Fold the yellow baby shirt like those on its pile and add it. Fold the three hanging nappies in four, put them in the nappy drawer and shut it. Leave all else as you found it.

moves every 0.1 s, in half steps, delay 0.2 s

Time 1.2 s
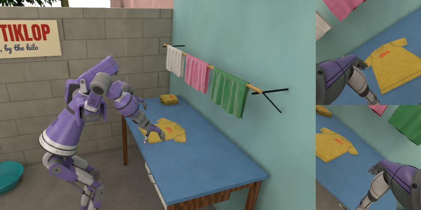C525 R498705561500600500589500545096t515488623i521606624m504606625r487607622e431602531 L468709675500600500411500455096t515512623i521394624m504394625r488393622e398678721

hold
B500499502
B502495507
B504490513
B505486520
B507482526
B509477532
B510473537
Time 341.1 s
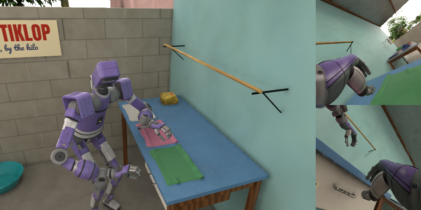C525 R474762546588548500548412499036t515521624i521572626m504573625r487573622e360720536 L519719591557568454447573543035t515478624i521428625m504428625r487427622e480718699

R511528514501488489500e590484476
R507524509500490490500e585484482
R504516505499492493500e565486490
R502510503e546488495
R502506503500498500500e524492499
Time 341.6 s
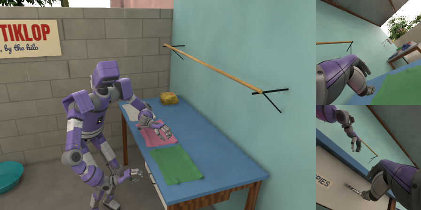C525 R477770551593535513535406505036t515521624i521572626m504573625r487573622e384718531 L519720591556568454447573543035t515478624i521428625m504428625r487427622e480718699

hold
hold
hold
R501502502500502500500t500502500i500498500m500499500r500498500
R505502504498506501500t501509499i500494499m500498500
R509504505498508501500t500503500i500498500m500499500
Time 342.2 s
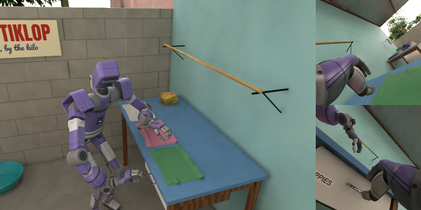C525 R478771552593534515534406505036t515521624i521572626m504573625r487573622e387717531 L519719591557568454447573543035t515478624i521428625m504428625r487427622e480718699

R509506505500508503500t500499500m500498500
R509506505501508502500m500499500
R510504503500508500500
R509504505498508501500
R509504505500508503500
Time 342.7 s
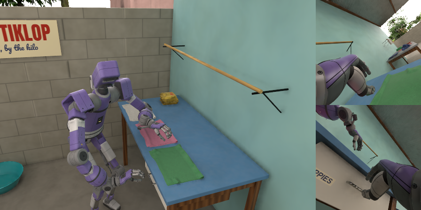C525 R480772553593535509535406503031t515524624i521570626m504570625r487571622e388719533 L519719591557568454447573543035t515478624i521428625m504428625r487427622e480718699

R509504505501506502500
R509504505500506500500
R511504504498508501500
R511504504500508503500
R509504505501506502500
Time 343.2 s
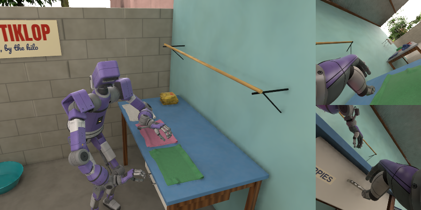C525 R483773554593536502536407501031t515523624i521570626m504570625r487571622e388721535 L519719591557568454447573543035t515478624i521428625m504428625r487427622e480718699

R509504505500504500500
R511504504500504500500
R510504503500504500500
R508504504498504501500
R511504504t500501500r500499500
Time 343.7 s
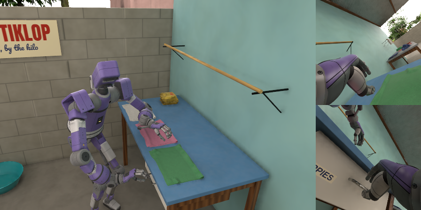C525 R485774555593537497537407499031t515523624i521570626m504570625r487571622e390723538 L519719591557568454447573543035t515478624i521428625m504428625r487427622e480718699

R512502503500502500500
R511502501
R510502503
R511504501m500499500
R511502501
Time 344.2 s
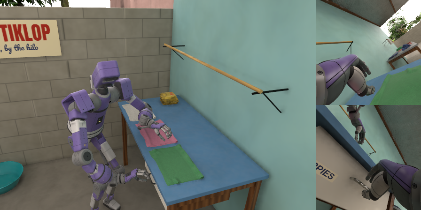C525 R488775555593537495537407498031t515524624i521570626m504570625r487570622e392724539 L519719591557568454447573543035t515478624i521428625m504428625r487427622e480718699

R511502501
R511502501
R511502501
R512504499
R512504499
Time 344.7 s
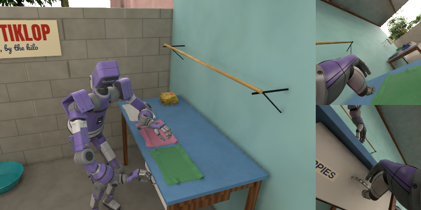C525 R491776556593537495537407498030t515524624i521570626m504569625r487570622e394725541 L519719591557568454447573543035t515478624i521428625m504428625r487427622e480718699

R511502501
R511502501
R510504500
R507504499
hold
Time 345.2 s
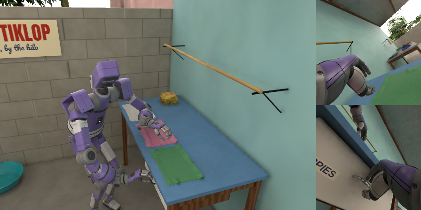C525 R494777556593537495537407498030t515524624i521570626m504569625r487570622e397725543 L519719591557568454447573543035t515478624i521428625m504428625r487427622e480718699

hold
hold
Rt500504500i500495500m500496500r500495500
Rt500507499i500495499m500498500
Rt500501500i500497500m500498500r500498500
Rt500503499i500497499m500499499r500499500
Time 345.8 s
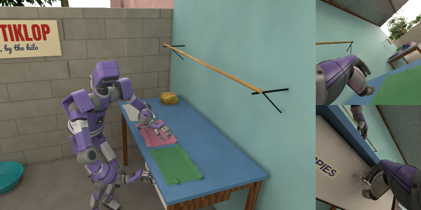C525 R495777556593537495537407498026t515526624i521567626m504567625r487567622e398725544 L519719591557568454447573543035t515478624i521428625m504428625r487427622e480718699

Rt501512497i500492498m500496499
Rt500501500i500499500m500499500
Rt500507498i500496499m500497499
Rt499494502i500504501m500501501
Rt499499502i500499501m500497501r500496500
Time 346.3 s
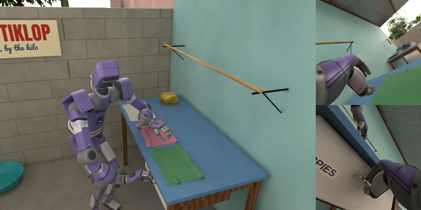C525 R495777556593537495537407498011t515535622i521560624m504564624r487565622e398725544 L519719591557568454447573543035t515478624i521428625m504428625r487427622e480718699

Rt500501500i500499500m500499500
Rt500500501i500500501m500498500r500498500
Rt501505498i500497499m500498499r500499500
Rt501513496i500493498m500496499r500496500
Rt503523491i499487495m500493497
Rt503526488i499486494m500492497r501495498
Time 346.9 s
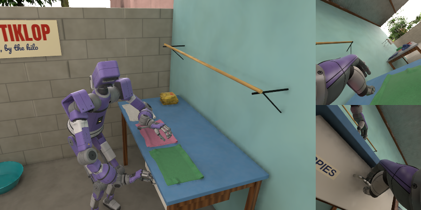C525 R495777556593537495537407498009t515536623i521559625m504561625r487562622e398725544 L519719591557568454447573543035t515478624i521428625m504428625r487427622e480718699

Rt503523489i499491496r501493497
Rt503523489
Rt503524488m501493497r501494498
Ri500492497
hold
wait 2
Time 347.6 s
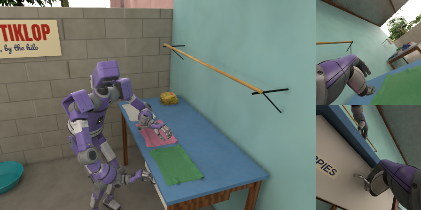C525 R495777556593537495537407499000t516541622i520551622m505558624r488561622e398726544 L519719591556568454447573543035t515478624i521428625m504428625r487427622e480718699

hold
hold
Rt503525488
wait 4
R499496498
hold
Rr500495498
hold
hold
R497496500i500491496
R493496498r501496499
R489496496
R484496495
R481496495
R480496493
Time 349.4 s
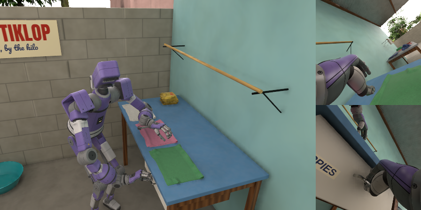C525 R494777555593537495537407499000t516541622i521550622m505558624r488561622e397725543 L520719591556568454447573543035t515478624i521428625m504428625r487427622e480718699

R480496493
R477496493
R473496491
R469496489
R466496488
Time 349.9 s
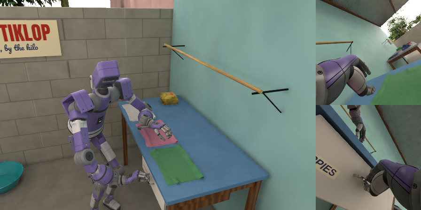C525 R489777554593537495537407499000t516540622i521550622m505558624r488561622e393725541 L520719591556568454447573543035t515478624i521428625m504428625r487427622e480718699

R462496487
R459496486
R459496486
R456496486
R455496484
